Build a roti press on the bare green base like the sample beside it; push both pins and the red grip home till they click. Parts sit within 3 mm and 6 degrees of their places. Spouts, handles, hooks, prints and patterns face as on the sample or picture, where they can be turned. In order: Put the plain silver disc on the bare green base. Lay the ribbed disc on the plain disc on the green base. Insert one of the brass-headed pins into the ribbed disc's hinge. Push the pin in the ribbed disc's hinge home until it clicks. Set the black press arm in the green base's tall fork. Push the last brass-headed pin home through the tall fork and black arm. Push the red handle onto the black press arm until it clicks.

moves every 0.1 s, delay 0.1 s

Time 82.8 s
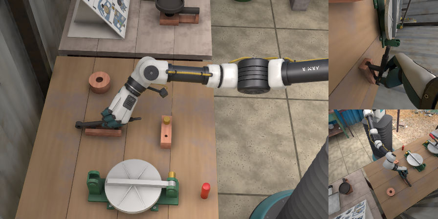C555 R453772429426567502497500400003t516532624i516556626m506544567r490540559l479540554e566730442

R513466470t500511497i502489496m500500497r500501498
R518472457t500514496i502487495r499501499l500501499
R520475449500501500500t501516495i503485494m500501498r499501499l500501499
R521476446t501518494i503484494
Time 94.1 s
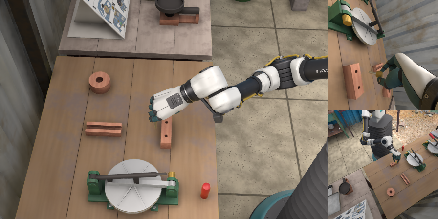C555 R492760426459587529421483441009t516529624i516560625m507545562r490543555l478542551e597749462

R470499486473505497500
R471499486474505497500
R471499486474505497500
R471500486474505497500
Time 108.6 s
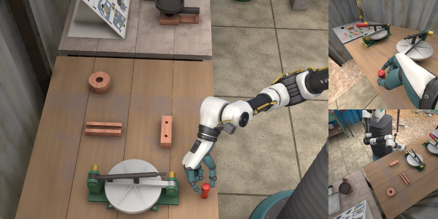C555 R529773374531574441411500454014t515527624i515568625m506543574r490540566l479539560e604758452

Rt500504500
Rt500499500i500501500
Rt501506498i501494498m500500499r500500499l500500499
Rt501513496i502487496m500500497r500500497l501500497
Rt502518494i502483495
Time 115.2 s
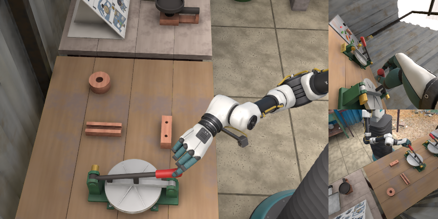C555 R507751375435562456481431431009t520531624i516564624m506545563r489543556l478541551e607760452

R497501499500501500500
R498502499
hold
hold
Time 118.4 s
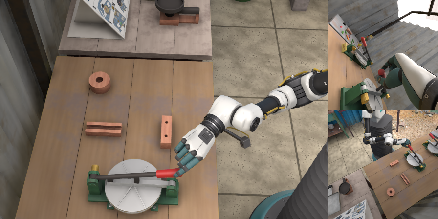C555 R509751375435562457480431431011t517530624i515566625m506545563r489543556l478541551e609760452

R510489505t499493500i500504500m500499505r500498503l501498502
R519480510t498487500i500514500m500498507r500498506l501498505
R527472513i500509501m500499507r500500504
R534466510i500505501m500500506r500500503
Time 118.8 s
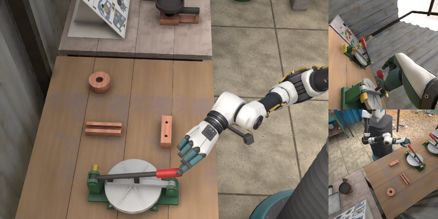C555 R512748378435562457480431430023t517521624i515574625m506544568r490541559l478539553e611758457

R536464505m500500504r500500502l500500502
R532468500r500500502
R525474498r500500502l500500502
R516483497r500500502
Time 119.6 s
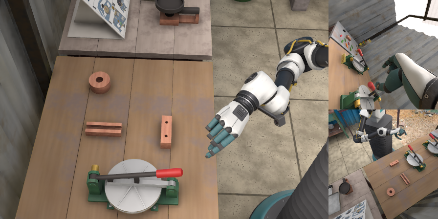C555 R529731381435562457480431430033t515514624i515580626m506543574r490541565l479539559e612744477

hold
hold
hold
R500499497
R499499497
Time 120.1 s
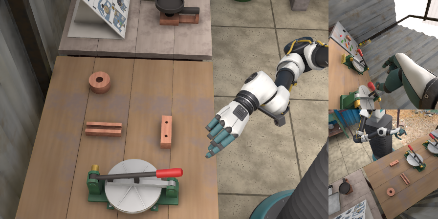C555 R529731381435562457480431430033t515514624i515579626m506543574r490540566l479539559e612744476

hold
hold
hold
hold
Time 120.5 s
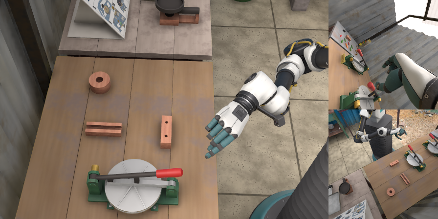C555 R529731380435562457480431430033t515514624i515579626m506543574r490540566l479539559e612745475

hold
hold
hold
hold
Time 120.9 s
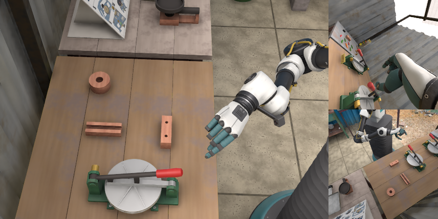C555 R529731381435562457480431430033t515514624i515579626m506543574r490540566l479539559e612745475

hold
hold
hold
hold
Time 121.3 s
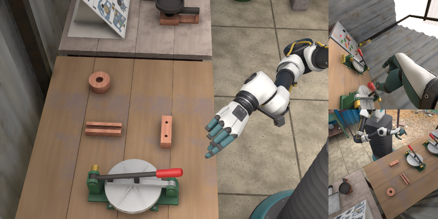C555 R529731381435562457480431430033t515514624i515579626m506543574r490540566l479539559e612745475

done
